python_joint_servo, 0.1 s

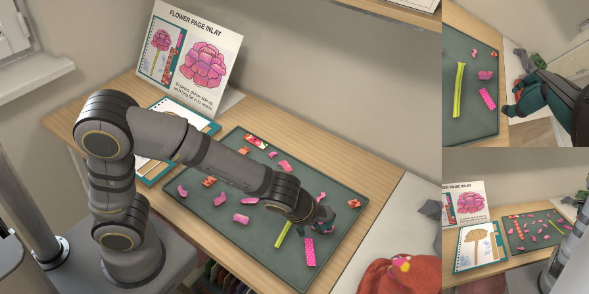R joints 51 -1 -3 124 26 23 -38, 333 -302 141, 0 0 -100, 80 -60 0, 21, tips 13 15 105, 13 61 105, 5 36 63. Torso joints 446. Base. Camera -141 -419 845, 55 44 -71, 64 -77 1
arm.servo_j([0.884, -0.025, -0.055, 2.170, 0.456, 0.406, -0.660])
arm.gripper.move(0.021)
arm.move_thumb(0.013, 0.015, 0.105)
arm.move_index(0.013, 0.061, 0.105)
arm.move_middle(0.005, 0.036, 0.063)
torso.move(0.446)
base.move(0.000, 0.000, 0.000)

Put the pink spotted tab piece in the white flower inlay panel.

arm.servo_j([0.638, 0.143, -0.194, 2.198, 0.001, 0.137, 0.041])
arm.gripper.move(0.017)
arm.move_thumb(0.013, 0.016, 0.105)
arm.move_index(0.013, 0.060, 0.105)
arm.move_middle(0.005, 0.037, 0.063)
